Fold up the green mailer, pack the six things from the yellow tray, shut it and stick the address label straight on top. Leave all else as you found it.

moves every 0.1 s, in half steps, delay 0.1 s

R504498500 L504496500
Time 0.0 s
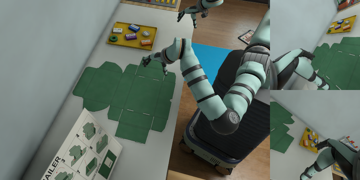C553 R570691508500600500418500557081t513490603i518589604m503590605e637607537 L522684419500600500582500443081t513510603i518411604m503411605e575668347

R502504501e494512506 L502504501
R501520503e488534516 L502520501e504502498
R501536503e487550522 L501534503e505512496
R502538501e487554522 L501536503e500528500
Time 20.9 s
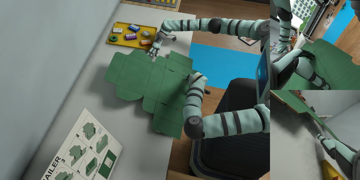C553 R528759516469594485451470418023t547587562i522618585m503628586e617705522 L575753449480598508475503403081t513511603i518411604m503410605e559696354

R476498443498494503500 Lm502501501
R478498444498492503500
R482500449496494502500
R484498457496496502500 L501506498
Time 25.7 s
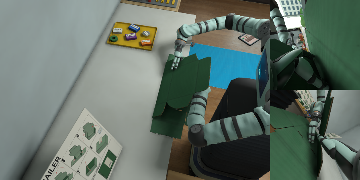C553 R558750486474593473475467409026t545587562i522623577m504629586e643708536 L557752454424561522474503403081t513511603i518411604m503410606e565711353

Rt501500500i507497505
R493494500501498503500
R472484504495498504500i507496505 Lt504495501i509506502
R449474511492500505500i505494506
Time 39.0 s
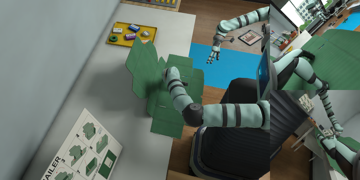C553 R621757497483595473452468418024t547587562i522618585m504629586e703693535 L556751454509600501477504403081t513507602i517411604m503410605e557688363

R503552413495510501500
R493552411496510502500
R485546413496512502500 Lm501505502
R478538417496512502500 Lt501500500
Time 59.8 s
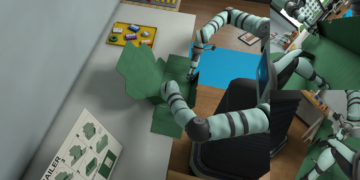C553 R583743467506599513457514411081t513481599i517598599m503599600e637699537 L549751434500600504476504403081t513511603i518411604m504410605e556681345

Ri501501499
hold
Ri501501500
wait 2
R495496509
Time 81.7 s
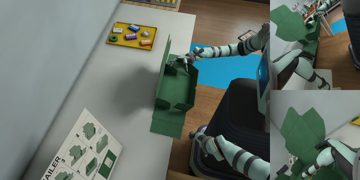C553 R561736467474499404404488526079t513493604i518585605m508585605e667739512 L570737354506600495541493409081t513510603i518411604m503411606e613651287

Ri499501500
Lt507496502i500497499m500499499
Rt500499500 Lt533475500i501488494m500491498
Lt549449488i503476485m500481496
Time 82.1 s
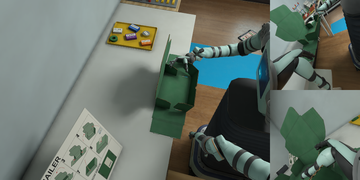C553 R561736467474499404404488526079t513493604i518586605m508585605e667739512 L570737354506600495541493409081t517509604i518409604m503410605e613651287

Lt542428470i504473480m500471489
Lt508423459m501474486
Lt489446468i502487487m501484489
Lt482471483i501496495m500491492
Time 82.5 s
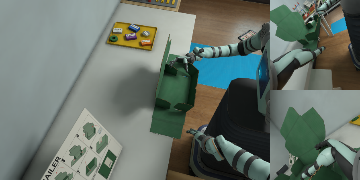C553 R561736467474499404404488526080t513493604i518586605m508585605e667739512 L570737354506600495541493409038t565432573i522383585m503380594e613651287

Lt488490495i501497496m500493494
Rm495502500 Lt493495498i501498497m500495495
L500514496m500497497
L497536486
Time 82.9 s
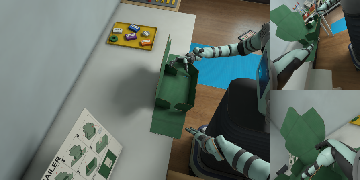C553 R561736467474499404404488526080t513493604i518586605m508585606e667739512 L570737354506600495541493409025t549414563i522381584m504372587e613651287

L495556481m500501500
L494568480
L494570487
L493564496m500496496
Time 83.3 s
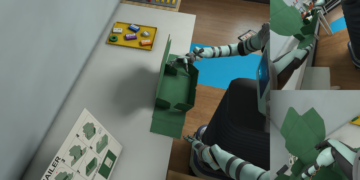C553 R561736467474499404404488526080t513493604i518586605m508585606e667739512 L569751350506600496541493409022t547413563i523381584m504375591e607654288

L485544502
L471518508
L466494514502502501500m500500499e478502510
L467474515507508504500m500500499e488492509
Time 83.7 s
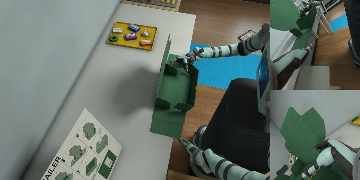C553 R561736467474499404404488526080t513493604i518586605m508585606e667739512 L565759350506600496541493409023t547413563i523381584m504372587e598660290

L475458518510512506500e504490500
L484446523515516507500i500498498
L489442530519520507500i500498497m501496496
L492446537522520506500m501496495
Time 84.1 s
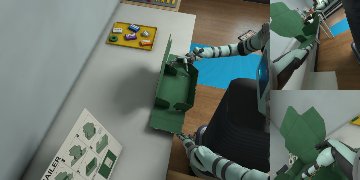C553 R561736467474499404404488526081t513493604i518586605m508586606e667739512 L559750355502600504531503405022t547413563i523381584m503375591e598658290

L489454545523520505500i500498497m501496495
L484462549523522505500i500497496m500496495
L484468553524524503500i500496494e479530504
Rt500499500i500501500m497499501 L485474556524522503500i500496494e481552500
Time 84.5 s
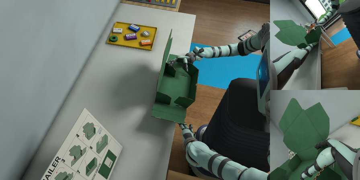C553 R561736467473499404404488527081t513493604i518586605m509589605e667739512 L556741365500598521515521403023t547413563i522382585m504373588e597659291

Rm496498501 L487480548520518502500i500496494m500498497e485554498
Rm495497501 L491482539515514502500i501497494e486542501
Rm493496501 L497486528512508500500i500499498m500498496e491530504
L499490518507504500500i501498497m500497495
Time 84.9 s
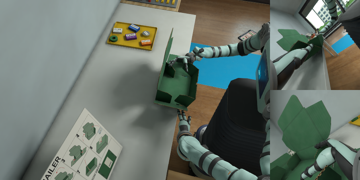C553 R561736467473499404404488527081t513492604i519586605m510590605e667740513 L554737375503594534502534406023t547413563i522380583m504374589e594669291

Rm492496501 L499492509i501497496m500496494
Rm492496500 L501498505502502501500i501497496m500496493
Rm491495500 Li500498497m500495493
L499498502500500500500m500496492
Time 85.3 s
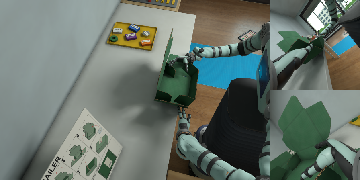C553 R561736467473499404404488527081t513492604i518586605m509588605e667739512 L553736377504593536501536407023t547413563i523380582m503374589e593671291

Rm490495501
Rm490496501 Lm500496492
Rm489496501 Lm501496493
Rm489496501 Lm501494491
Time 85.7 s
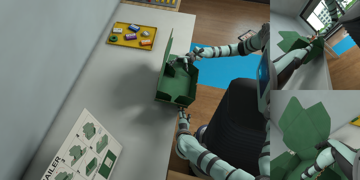C553 R561735467473499404405487527081t513492604i518586605m507587605e667739512 L553736377504593536501536407024t547413563i522381583m503372584e593671291

Rm488496501 Lm501497497
hold
Rm488495500 Lm501499501
Rm487496500
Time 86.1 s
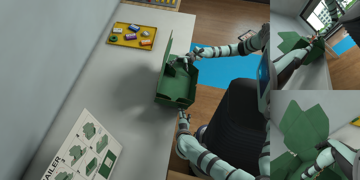C553 R561735467473499404405487527081t513492604i518586605m505587606e667739512 L553736376503593536501536407025t547413563i522381583m504370582e593671291

Lm501499500
Lm500499500
Rm488498499
Lm500499500
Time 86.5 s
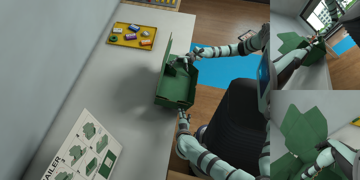C553 R561735467473499404405486526081t513492604i518586605m503586606e667739512 L553736376503593536501536407025t547413563i522381583m504370584e593671291

hold
Rm489499499
Li500500499m500501501
Rm489500499 Lt511510506i499505505m500503503
